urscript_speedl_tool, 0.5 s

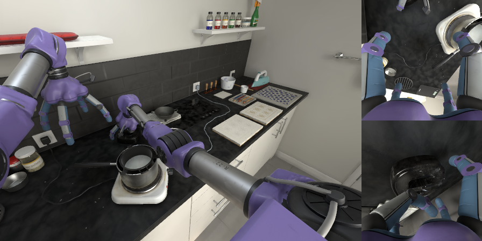R -324 598 781, -26 90 34, -55 -43 72, 22, tips 0 34 121, 100 0 179, 0 76 180, -100 0 179. L -398 344 508, 0 100 0, 97 0 26, 195, tips 0 110 179, 110 0 179, 0 -110 179, -110 0 179. Camera 639, 0 55 83, 100 0 0

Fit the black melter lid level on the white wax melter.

speedl(in_tool([-0.001, -0.011, 0.016, 0.00, 0.00, 0.00]), a=5) # right
rq_move(221) # right
set_thumb([0.000, -0.002, -0.004]) # right
set_index([0.000, 0.000, 0.000]) # right
set_middle([0.000, 0.000, 0.000]) # right
set_ring([0.000, 0.000, 0.000]) # right
speedl(in_tool([0.000, 0.000, 0.000, 0.00, 0.00, 0.00]), a=5) # left
rq_move(0) # left
set_thumb([0.000, 0.000, 0.000]) # left
set_index([0.000, 0.000, 0.000]) # left
set_middle([0.000, 0.000, 0.000]) # left
set_ring([0.000, 0.000, 0.000]) # left
